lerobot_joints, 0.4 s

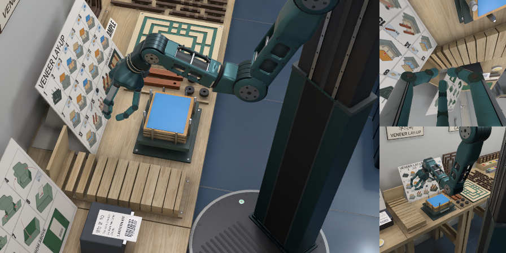R joints 50 11 97 -6 -72 -116, 425 -312 173, 53 13 -84, 16 96 25, 22, tips 0 -19 152, 17 10 152, -17 10 152. Torso joints 828. Base. Camera 1066 694 1487, -45 -48 -75, -78 62 7
{"j1.pos": 49.6, "j2.pos": 11.1, "j3.pos": 97.3, "j4.pos": -6.1, "j5.pos": -72.0, "j6.pos": -115.9, "grip.pos": 15, "thumb_x.pos": 0.0, "thumb_y.pos": -19.4, "thumb_z.pos": 152.2, "index_x.pos": 17.1, "index_y.pos": 9.9, "index_z.pos": 152.3, "middle_x.pos": -16.7, "middle_y.pos": 9.6, "middle_z.pos": 152.3, "t1.pos": 828.5, "forward.pos": 0.0, "left.pos": 0.0, "turn_left.pos": 0.0}

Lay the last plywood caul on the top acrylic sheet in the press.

{"j1.pos": 35.3, "j2.pos": 28.4, "j3.pos": 72.1, "j4.pos": -16.0, "j5.pos": -58.1, "j6.pos": -138.6, "grip.pos": 15, "thumb_x.pos": 0.0, "thumb_y.pos": -19.0, "thumb_z.pos": 152.2, "index_x.pos": 16.7, "index_y.pos": 9.8, "index_z.pos": 152.3, "middle_x.pos": -16.3, "middle_y.pos": 9.3, "middle_z.pos": 152.2, "t1.pos": 828.5, "forward.pos": 0.1, "left.pos": 0.0, "turn_left.pos": 0.0}
